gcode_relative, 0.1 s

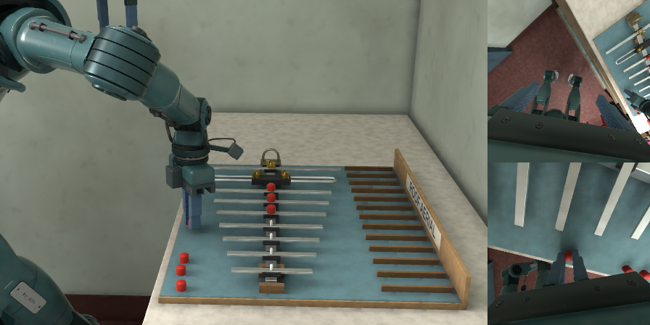R 276 -386 34, -1 1 -100, -21 -98 0, 15. L 352 -10 337, 0 0 -100, 0 -100 0, 110. Base. Camera -374 -1314 564, 60 72 -34, 77 -64 0

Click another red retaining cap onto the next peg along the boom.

T1 G91 G1 X3.9 Y-5.8 Z8.9 A0.0 B0.0 C0.0 S0.0
